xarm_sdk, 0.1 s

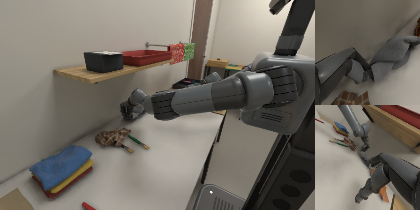R 440 -184 930, 27 19 -94, 77 54 33, 96, tips 17 -13 122, 29 106 123, 6 107 124, -18 107 121. L 747 86 844, 12 -1 -99, -98 16 -12, 0, tips 15 -34 123, 24 -51 125, 6 -50 125, -13 -47 121. Base. Camera 161 689 1317, 46 -77 -43, -85 -52 2
right.set_servo_cartesian([440.4, -184.1, 930.1, 160.5, 0.1, 125.0])
right.set_gripper_position(850)
right.move_thumb(17.1, -13.2, 121.8)
right.move_index(29.1, 106.2, 123.4)
right.move_middle(5.6, 107.1, 124.2)
right.move_ring(-18.0, 107.1, 121.2)
left.set_servo_cartesian([747.2, 85.6, 844.3, -172.9, 0.5, -99.4])
left.set_gripper_position(0)
left.move_thumb(15.3, -34.3, 123.3)
left.move_index(23.8, -50.7, 125.0)
left.move_middle(5.6, -50.4, 124.6)
left.move_ring(-12.6, -47.2, 120.6)
base.move(0.0, 0.0, 0.0)

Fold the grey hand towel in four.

right.set_servo_cartesian([440.7, -184.2, 929.9, 160.5, 0.1, 125.0])
right.move_thumb(17.2, -13.2, 121.3)
right.move_index(28.6, 106.3, 123.6)
right.move_middle(5.6, 106.9, 124.2)
right.move_ring(-17.5, 106.5, 120.6)
left.set_servo_cartesian([722.7, 74.3, 861.3, -168.6, 0.4, -100.9])
left.move_thumb(22.5, -75.9, 100.6)
left.move_index(21.7, -24.5, 110.6)
left.move_middle(5.6, -37.3, 117.3)
left.move_ring(-12.6, -47.1, 120.6)
base.move(0.2, 0.0, 0.0)
